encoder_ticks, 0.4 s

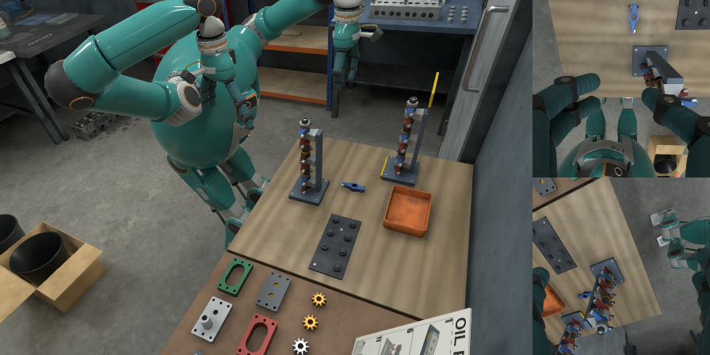R joints 54 127 10 117 -39 105 63, 289 -322 375, 1 0 -100, -94 34 -1, 126, tips 0 -75 146, 12 74 147, -12 74 147. L joints 142 30 -77 63 -64 105 -25, 487 -58 354, 0 0 -100, -6 -100 0, 36, tips 0 27 146, 12 -26 146, -12 -26 147. Torso joints 405. Base. Camera 697 -869 780, -38 63 -68, 90 43 -10
2660,3498,2159,3376,1600,3248,2766,126,0,-75,146,12,74,147,-12,74,147,3668,2387,1170,2762,1324,3238,1762,36,0,27,146,12,-26,146,-12,-26,147,405,0,0,2048

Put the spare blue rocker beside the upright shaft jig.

2660,3498,2159,3376,1600,3248,2766,126,0,-75,146,12,74,147,-12,74,147,3587,2367,1141,2794,1269,3153,1769,37,0,27,146,12,-26,147,-12,-26,147,405,0,0,2048
